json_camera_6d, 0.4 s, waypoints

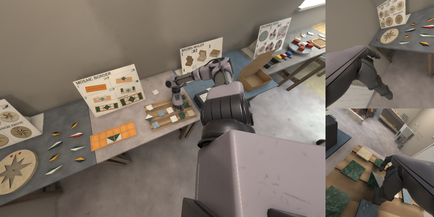R 125 -16 938, -1 48 88, 24 85 -47, 31, tips 15 15 110, 24 78 111, 5 43 74, -11 40 66, -27 38 59. L -448 485 371, 0 48 88, 98 18 -10, 72, tips 15 12 123, 26 -105 125, 5 -44 74, -11 -40 66, -27 -38 60. Base. Head -78 61. Camera 848, 0 -48 -88
{"right": {"position": [0.125, -0.016, 0.938], "rotation": [0.971, -0.205, 0.119, 0.237, 0.851, -0.468], "gripper": 0.031, "thumb": [0.015, 0.015, 0.110], "index": [0.024, 0.078, 0.111], "middle": [0.005, 0.043, 0.074], "ring": [-0.011, 0.040, 0.066], "little": [-0.027, 0.038, 0.059]}, "left": {"position": [-0.448, 0.485, 0.371], "rotation": [0.201, -0.858, 0.473, 0.980, 0.176, -0.097], "gripper": 0.072, "thumb": [0.015, 0.012, 0.123], "index": [0.026, -0.105, 0.125], "middle": [0.005, -0.044, 0.074], "ring": [-0.011, -0.040, 0.066], "little": [-0.027, -0.038, 0.060]}, "base": [0.000, 0.000, 0.000], "head": [-1.369, 1.067]}

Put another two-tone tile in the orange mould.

{"right": {"position": [0.124, -0.005, 0.956], "rotation": [0.971, -0.206, 0.119, 0.237, 0.852, -0.467], "gripper": 0.031, "thumb": [0.015, 0.015, 0.110], "index": [0.023, 0.079, 0.111], "middle": [0.005, 0.043, 0.074], "ring": [-0.012, 0.040, 0.065], "little": [-0.027, 0.038, 0.060]}, "left": {"position": [-0.448, 0.486, 0.371], "rotation": [0.201, -0.858, 0.474, 0.980, 0.176, -0.098], "gripper": 0.072, "thumb": [0.015, 0.012, 0.123], "index": [0.026, -0.104, 0.124], "middle": [0.005, -0.044, 0.075], "ring": [-0.011, -0.040, 0.067], "little": [-0.027, -0.038, 0.060]}, "base": [0.000, 0.000, 0.000], "head": [-1.367, 1.067]}
